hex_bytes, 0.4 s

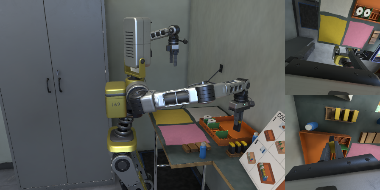R 501 537 1157, 1 100 0, -88 1 -47, 16. L 198 286 1556, 0 100 0, 9 0 -100, 110. Base. Camera 674, 0 31 95, 100 1 0

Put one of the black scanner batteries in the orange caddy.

6938027F98038014C3E95800800800800800800000800800800
